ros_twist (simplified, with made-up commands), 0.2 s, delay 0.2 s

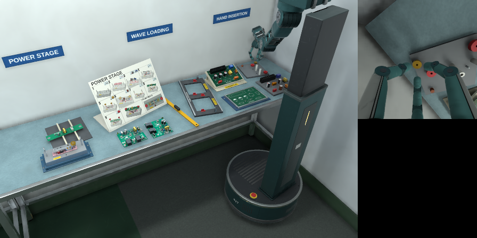R 512 -342 61, 0 0 -100, -35 94 0, 33, tips 0 -24 152, 21 12 153, -22 13 153. Base. Camera -838 1350 1145, 63 -46 -62, -59 -81 -1

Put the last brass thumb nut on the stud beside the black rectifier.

twist: {linear: {x: 0.000, y: -0.003, z: -0.064}, angular: {x: 0.00, y: 0.00, z: 0.00}}
gripper: {position: 0.033}
thumb: {thumb_x: 0.000, thumb_y: 0.000, thumb_z: 0.000}
index: {index_x: 0.000, index_y: 0.000, index_z: 0.000}
middle: {middle_x: 0.000, middle_y: 0.000, middle_z: 0.000}
cmd_vel: {linear: {x: 0.000, y: 0.000}, angular: {z: 0.00}}
